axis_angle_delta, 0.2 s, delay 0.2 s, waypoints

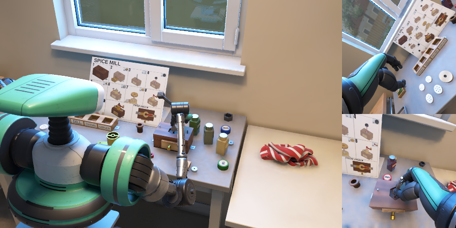R 601 -164 125, 12 40 -91, 97 -25 2, 0, tips 15 37 124, 16 57 125, 6 45 63, -10 42 56, -22 42 51. L 434 417 249, 40 19 -89, -89 30 -34, 36, tips 15 -22 124, 24 -72 126, 6 -72 125, -10 -40 66, -21 -39 60. Base. Camera -642 -555 1064, 78 26 -57, 31 -95 0

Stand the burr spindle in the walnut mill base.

right position: 0.0 0.0 -0.6; rotation: 0.20 0.92 0.34 0.8; gripper: 0.0; thumb: 0.5 2.5 -1.0; index: 0.5 -2.4 -1.1; middle: 0.0 -0.1 0.0; ring: 0.0 0.0 0.0; little: 0.0 0.0 0.0
left position: 0.0 0.0 0.0; thumb: 0.0 -0.1 0.0; index: 0.0 0.1 0.0; ring: 0.0 -0.1 0.0; little: 0.0 0.0 0.0
base: 0.0 0.0 0.0
